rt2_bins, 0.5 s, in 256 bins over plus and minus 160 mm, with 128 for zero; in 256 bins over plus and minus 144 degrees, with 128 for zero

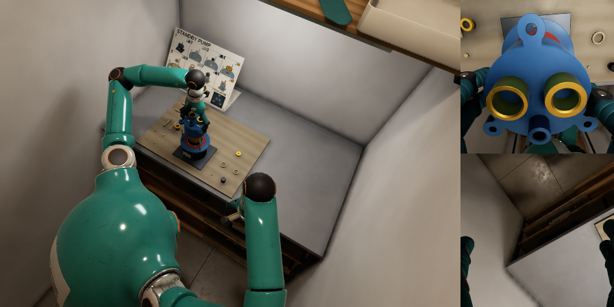R 325 -180 359, 0 0 -100, 0 100 0, 126, tips 0 -75 146, 12 74 147, -12 74 147. L 415 331 226, 0 0 -100, 39 -92 0, 85, tips 0 52 146, 12 -50 147, -12 -50 147. Base. Camera 72 -377 1145, 36 45 -82, 87 -49 11

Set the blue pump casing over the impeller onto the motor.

0 128 128 128 128 128 128 0 128 128 128 128 128 128 128 128 128 128 127 92 128 128 128 113 128 128 128 128 128 128 128 128 128 128 128 128
